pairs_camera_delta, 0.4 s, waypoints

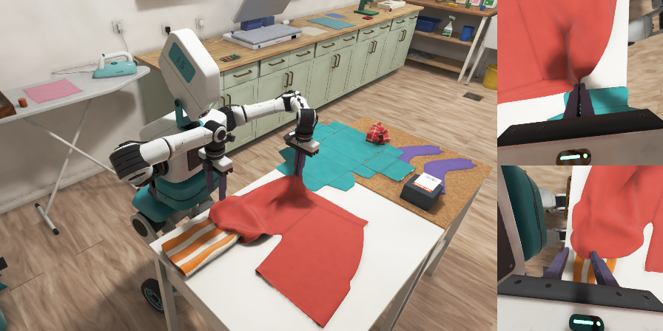R -118 98 1267, -3 81 59, 70 44 -56, 55. L 204 29 1430, -3 81 59, -71 -44 56, 3. Base. Camera 1099, 3 -81 -59

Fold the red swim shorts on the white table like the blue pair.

R: position x=+0 y=+0 z=+0 | L: position x=+21 y=-11 z=-30 rotation rx=+0.1 ry=+0.3 rz=-0.4 grip=-3 | base forward=+0 left=+0 turn_left=+0.0
